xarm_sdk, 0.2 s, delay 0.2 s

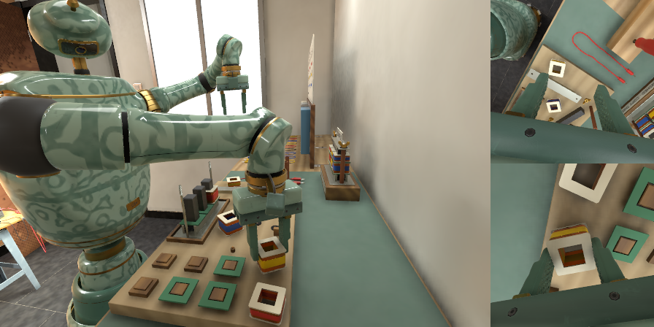R 606 -196 71, 0 1 -100, -87 -50 0, 47. L 420 291 285, 1 0 -100, 93 37 0, 60. Base. Camera 665 -562 348, -24 93 -29, 97 23 -7
right.set_servo_cartesian([605.9, -196.3, 70.6, -179.8, 0.3, -60.3])
right.set_gripper_position(363)
left.set_servo_cartesian([420.1, 290.7, 285.5, 179.7, 0.2, 111.6])
left.set_gripper_position(464)
base.move(0.0, 0.0, 0.0)

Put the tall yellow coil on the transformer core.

right.set_servo_cartesian([535.9, -141.8, 131.0, -180.1, 0.3, -70.1])
right.set_gripper_position(324)
left.set_servo_cartesian([419.3, 291.0, 285.6, 179.7, 0.3, 111.6])
base.move(0.0, -0.1, 0.0)
